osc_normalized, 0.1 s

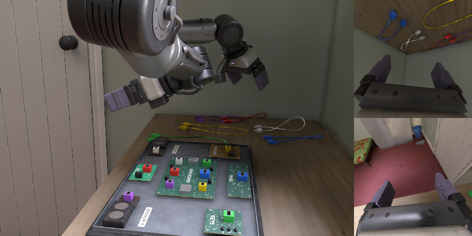R 11 44 182, -70 59 -40, 65 76 0, 94. L 424 119 177, 57 8 -82, -14 99 0, 94. Base. Camera -222 -665 344, 44 85 -27, 89 -46 1

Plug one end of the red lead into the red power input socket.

[0.000, 0.000, 0.000, 0.000, 0.000, 0.000, -1.00, 0.000, 0.000, 0.000, 0.000, 0.000, 0.000, -1.00, 0.121, -0.094, 0.079]
